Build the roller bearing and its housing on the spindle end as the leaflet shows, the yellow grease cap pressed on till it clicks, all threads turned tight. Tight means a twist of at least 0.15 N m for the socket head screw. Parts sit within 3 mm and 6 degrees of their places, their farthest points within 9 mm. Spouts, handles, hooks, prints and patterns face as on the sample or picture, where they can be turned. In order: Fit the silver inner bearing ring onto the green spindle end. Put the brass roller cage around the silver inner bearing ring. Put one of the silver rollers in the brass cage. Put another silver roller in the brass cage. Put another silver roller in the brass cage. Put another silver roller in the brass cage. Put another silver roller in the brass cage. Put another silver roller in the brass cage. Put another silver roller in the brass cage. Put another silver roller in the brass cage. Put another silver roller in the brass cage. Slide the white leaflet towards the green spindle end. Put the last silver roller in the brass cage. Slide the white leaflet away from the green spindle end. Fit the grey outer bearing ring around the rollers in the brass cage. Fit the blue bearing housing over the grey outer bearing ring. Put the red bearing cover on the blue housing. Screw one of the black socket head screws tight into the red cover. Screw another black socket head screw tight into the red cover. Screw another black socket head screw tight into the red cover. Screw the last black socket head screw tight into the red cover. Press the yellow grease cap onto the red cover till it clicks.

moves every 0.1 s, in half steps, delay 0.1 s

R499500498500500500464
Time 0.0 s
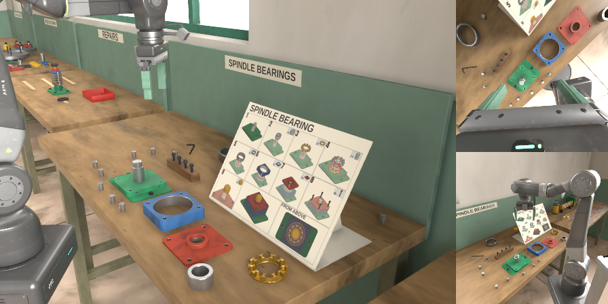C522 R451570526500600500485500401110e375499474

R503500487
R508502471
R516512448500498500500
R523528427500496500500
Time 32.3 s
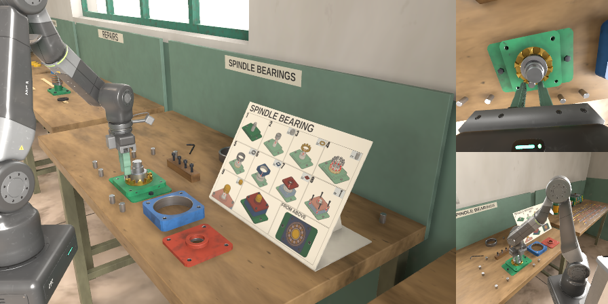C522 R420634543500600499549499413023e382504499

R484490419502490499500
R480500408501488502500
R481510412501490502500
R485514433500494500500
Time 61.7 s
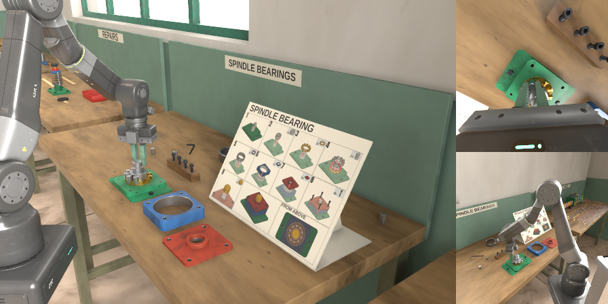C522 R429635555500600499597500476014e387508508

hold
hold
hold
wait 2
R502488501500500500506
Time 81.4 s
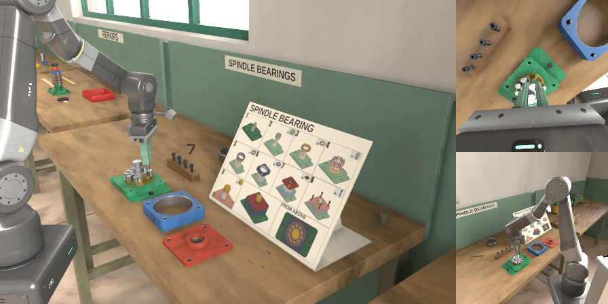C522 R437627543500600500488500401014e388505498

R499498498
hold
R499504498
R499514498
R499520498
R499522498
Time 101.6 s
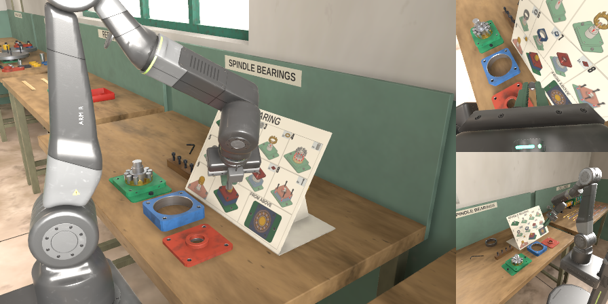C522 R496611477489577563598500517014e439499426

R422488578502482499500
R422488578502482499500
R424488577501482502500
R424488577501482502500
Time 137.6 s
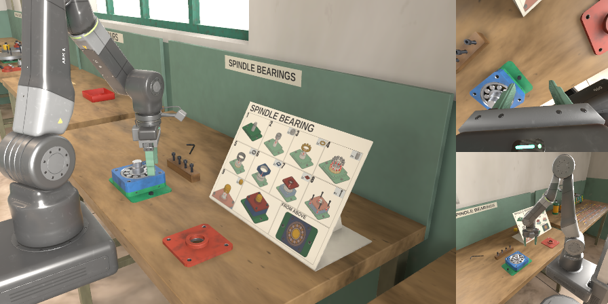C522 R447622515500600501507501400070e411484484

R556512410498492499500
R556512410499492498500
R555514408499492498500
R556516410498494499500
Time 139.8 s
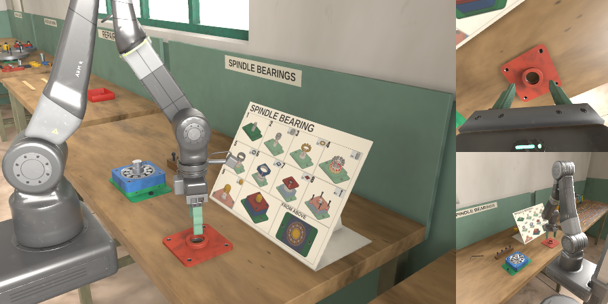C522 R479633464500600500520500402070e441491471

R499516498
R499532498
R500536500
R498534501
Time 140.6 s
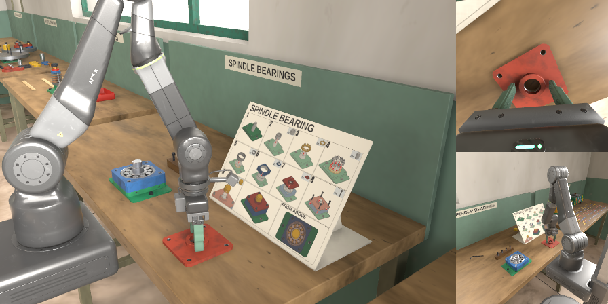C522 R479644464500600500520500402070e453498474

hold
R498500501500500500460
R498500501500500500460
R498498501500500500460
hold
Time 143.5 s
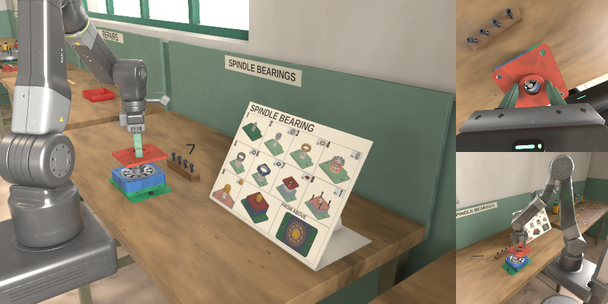C522 R432618541500600499520499402055e404485491

R485510527
R494506510
hold
hold
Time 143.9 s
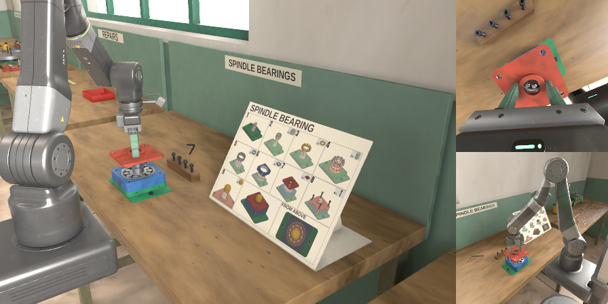C522 R428621547500600500520500402055e403488497

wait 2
R501492496
hold
R501494496
hold
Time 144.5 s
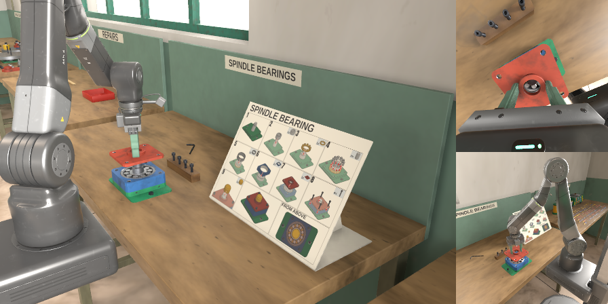C522 R429620546500600500520500402055e403488497

hold
hold
R499504496500498500500
R499518496
R499526498
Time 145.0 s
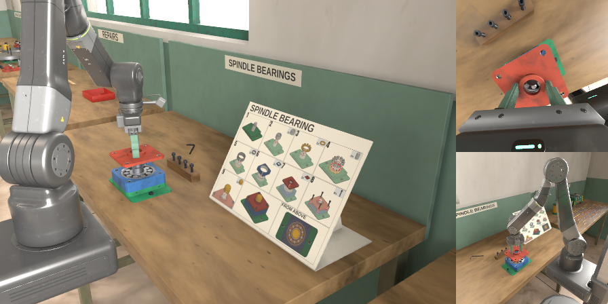C522 R429621546500600500521500402055e403488498

R499526498
R499522498
R501518496
R501514496
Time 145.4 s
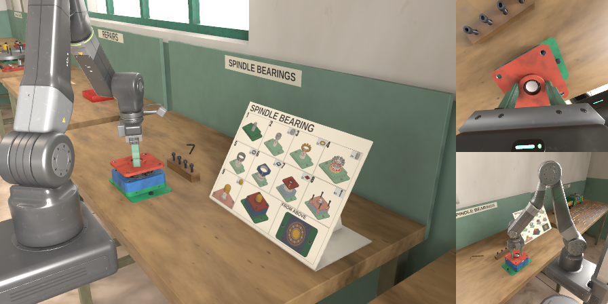C522 R429629546500600500521500402055e404491505

R499512496
R499512496
R499510498
hold
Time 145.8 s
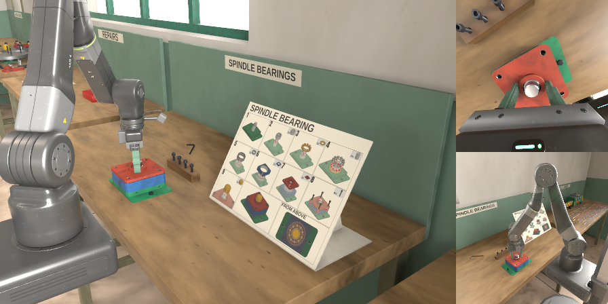C522 R429633546500600500521500402055e405493509

R499504498500500500513
R499502498
hold
hold
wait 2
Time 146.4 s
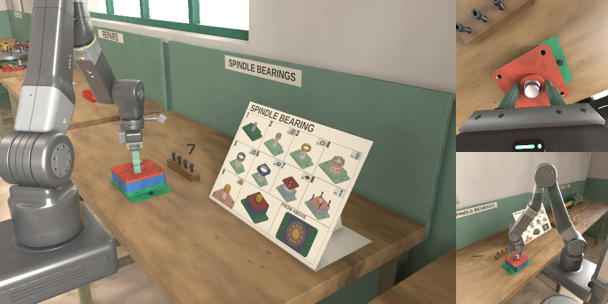C522 R429633546500600500521500402055e405493509

hold
hold
R501502496500500500500
hold
hold
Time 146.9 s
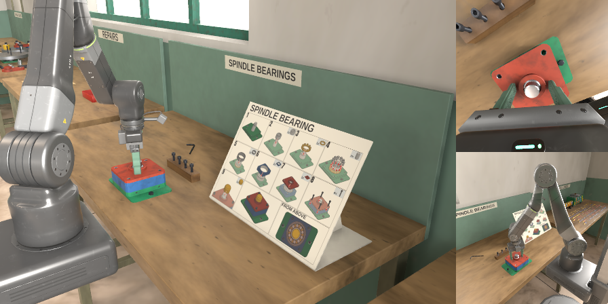C522 R428633546500600500521500402068e405493509

R501486498500500500460
R502468499500498500460
R507448509500486500460
R516440520500468500460
R526454534500442500481
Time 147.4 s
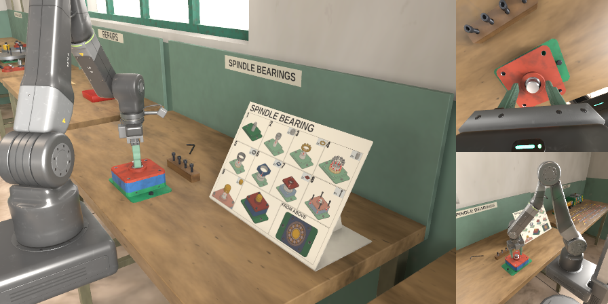C522 R429627547500600500525500403045e404490504

R531476545500418500500
R536494552500406500500
R538504554500402500500
R537510552500400500500
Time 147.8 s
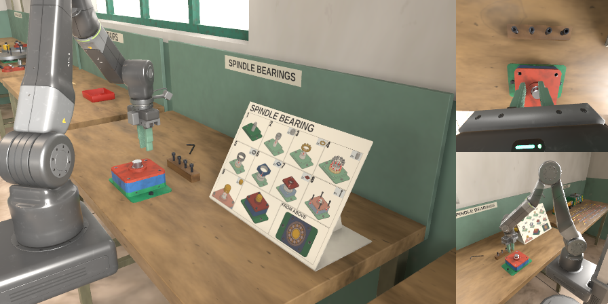C522 R435620555500600500567500426026e407491505

R537510552500398500500
R536512552500398500500
R537514552502400499500
R537516550502410499500
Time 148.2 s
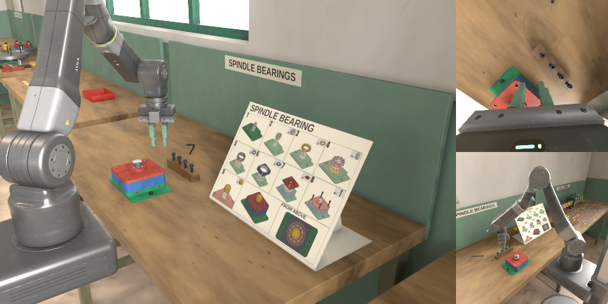C522 R444623569500600500600500503026e412497514

R531518545500424500500
R524518533500452500500
R516516520502480499500
R507508509502494499500
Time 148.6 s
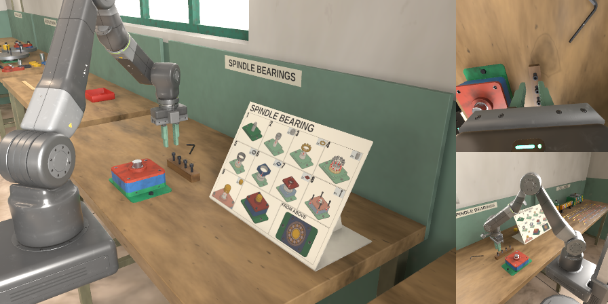C522 R451627579499600499583501555026e416504523

hold
hold
R499498496
hold
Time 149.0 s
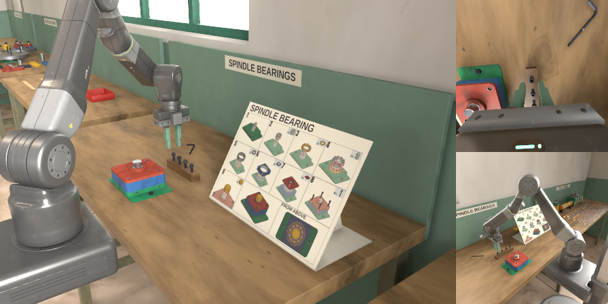C522 R452629581500600500582500558026e417505524

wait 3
R499498496
hold
hold
R499514496
R499528496
R499530496
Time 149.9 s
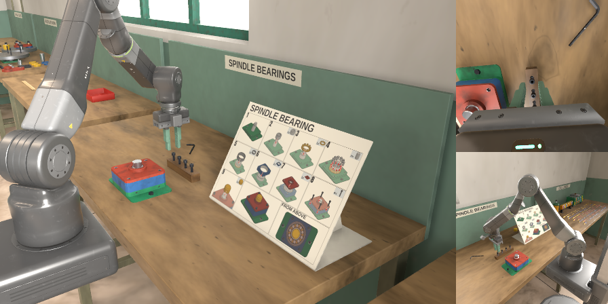C522 R452631580500600500582500557026e417506525

R499524498502498499474
R499512498
R499502498
R499498496
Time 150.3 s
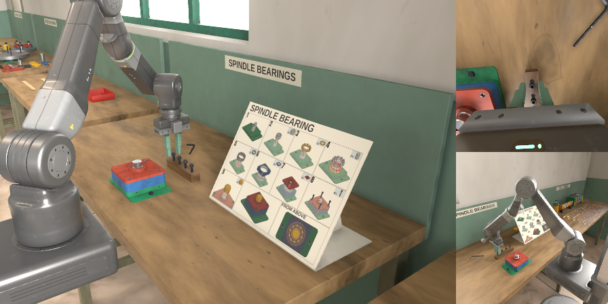C522 R452636581500600500581500558026e418508528

hold
hold
R499496498
R499482498
R499466496
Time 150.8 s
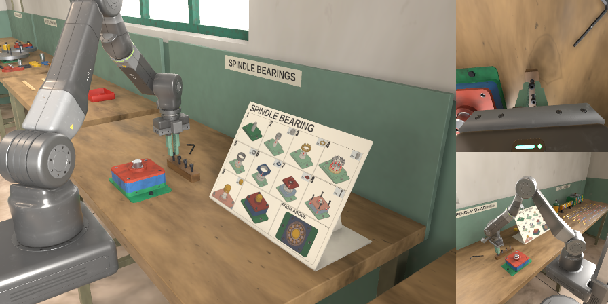C522 R452636580500600500581500558012e418508528

R496454495500498500500
R491452490500490500500
R481458483500462500500
R472468475500430500500
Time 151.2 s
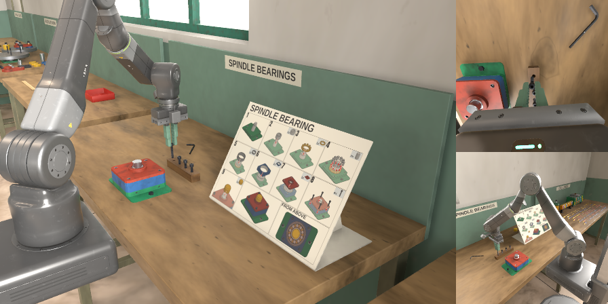C522 R450626579500600501577500564012e416504523

R469476471500410500500
R469478471500400500500
R467480470500396500500
R467482470500396500500
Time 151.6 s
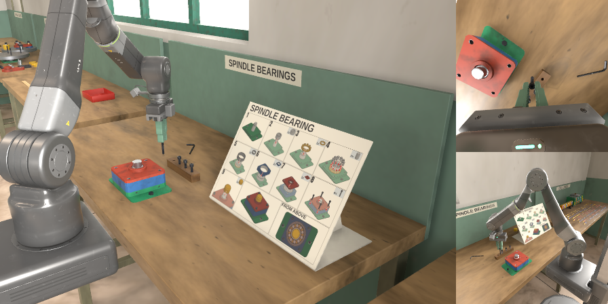C522 R443621574500600500517500599012e412498516

R467484470500396500500
R469486469500398500500
R471490471500406500500
R472494475501418502500
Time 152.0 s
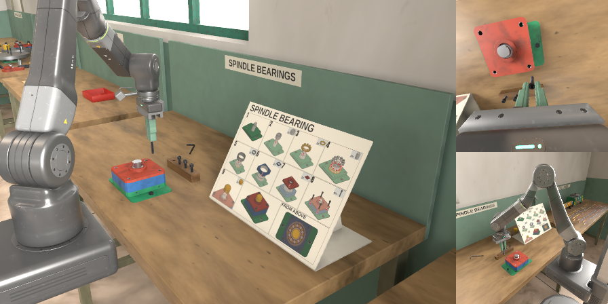C522 R436618567500600500443500582012e407494510

R476502480501442502500
R482508482500468500500
R490506488500486500500
hold
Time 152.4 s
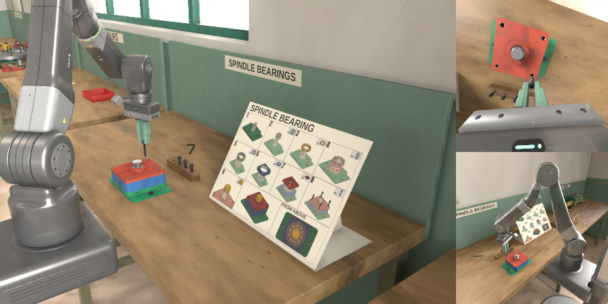C522 R432619563500600500416500555012e405492507

hold
R499500498500500500500
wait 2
R500500500
hold
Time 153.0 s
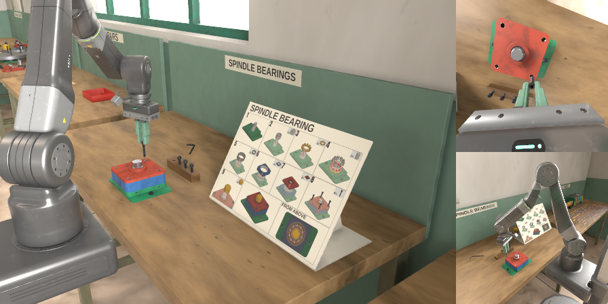C522 R431619563499600500416499554012e405492507

hold
hold
R503508497499500498500
R505518496
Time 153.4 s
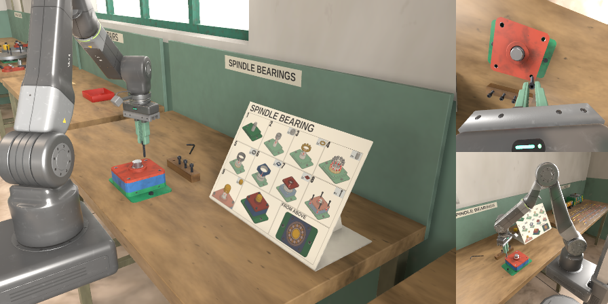C522 R431619564500600500416500554012e405492507

R503522497
R501526498
R499536498
R499544498
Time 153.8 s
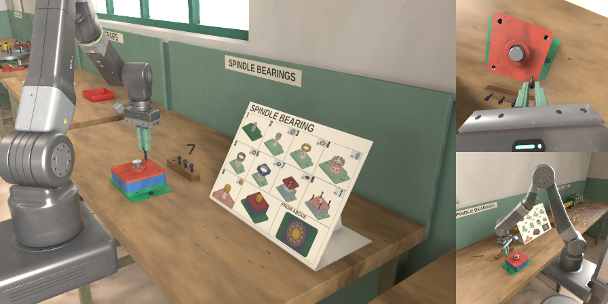C522 R432625564500600500416500554012e406494511

R499534498502500499500
R499520498
hold
hold
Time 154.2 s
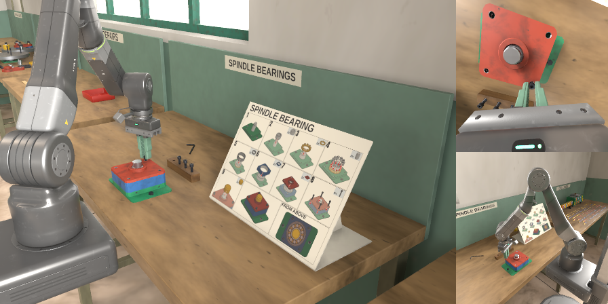C522 R432631564501600500416500554012e406497516

R499502498500546500500
R499502498500594500500
R499502498500610500500
R499502498500610500500
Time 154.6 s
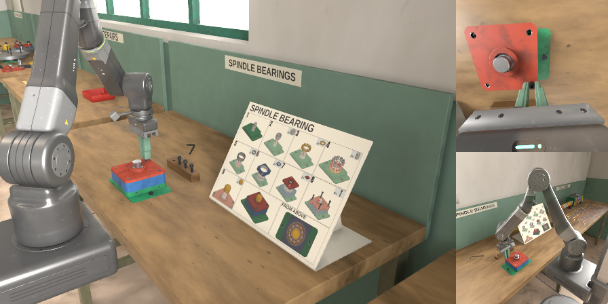C522 R432631564501600500448500585012e406497516

R499502498500612500500
R499502498500612500500
R499502498500612500500
R499502498500612500500
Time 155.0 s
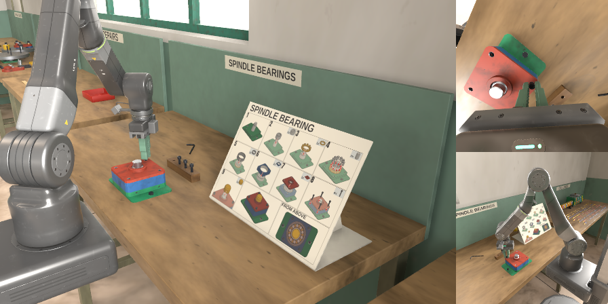C522 R432631564500600500519500598012e407498516

R500502500500612500500
R500502500500612500500
R500502500500612500500
R500502500500610500500
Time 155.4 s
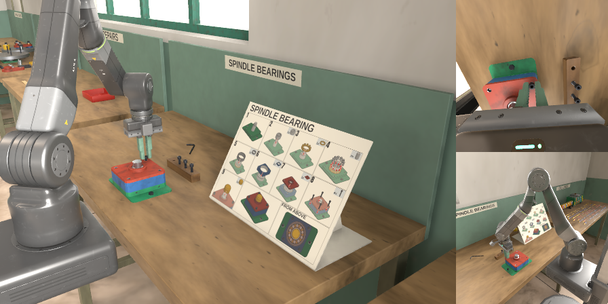C522 R432631563500600499591500541012e407498516

R500502500500610500500
R500502500500612500500
R501502502500612500500
R501502502502612499500
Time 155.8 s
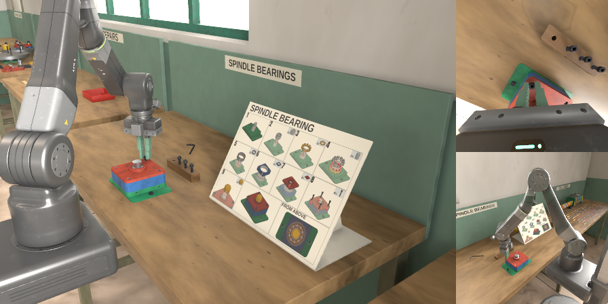C522 R432632563499600499595500469012e407498516

R502502501502612499500
R502502499500612500500
R502500499500612500500
R502500499500612500500
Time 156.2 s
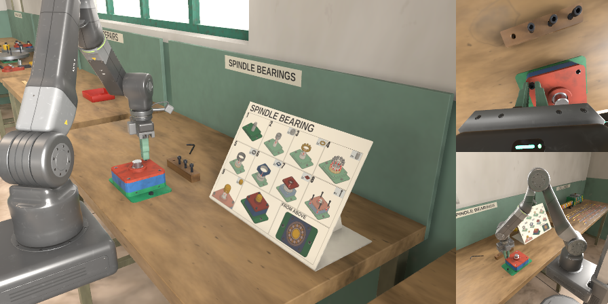C522 R431632564499600500540500408012e407498516

R502500499499612498500
R502500499499610498500
R502500499500610500500
R502500499500612500500
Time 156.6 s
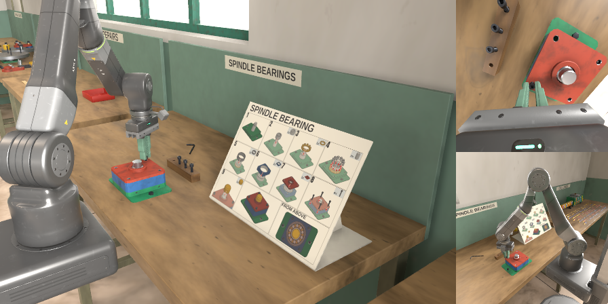C522 R431632564500600500449500414012e407498516

R501500498500612500500
R501500498500604500510
R501500498500566500507
hold
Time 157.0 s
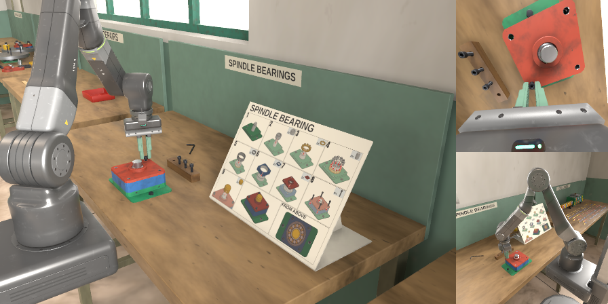C522 R432632564500600500405500469012e407498516

hold
R501500498500492500500
R501498498500454500500
R499498498500412500500
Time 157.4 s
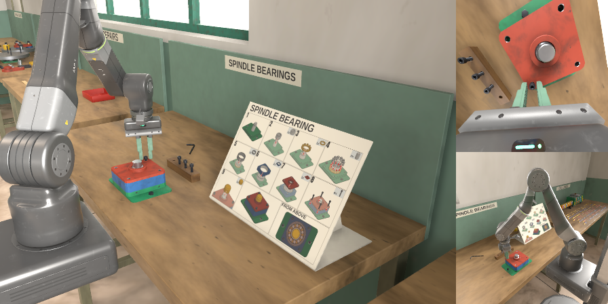C522 R432632564500600500403500477019e407498517

R499498498502392499500
R499498498502390499500
R499498498500390500500
R499498496498390501500
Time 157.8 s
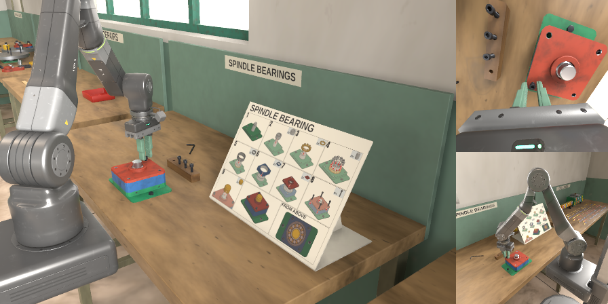C522 R432632564500600501454501411019e407498516

R501500496500390500500
R501500498500390500500
R499498498500390500500
R499498498500390500500
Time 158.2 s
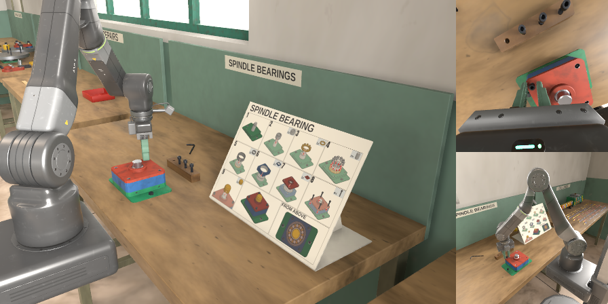C522 R432632564500600500525500403019e407498517

R499498498500390500500
R501498498500388500500
R501498498500388500500
R499498498500390500500
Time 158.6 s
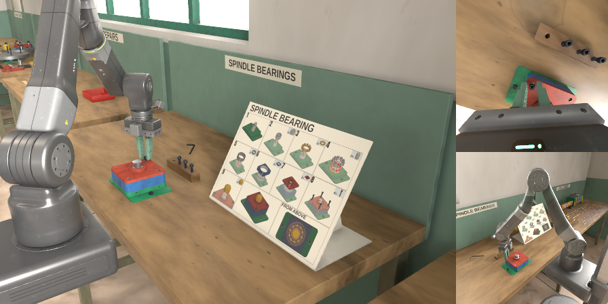C522 R432632564500600500590500455019e407498516

R499500498500390500500
R499500496500390500500
R501498496500390500500
R501498498500390500500
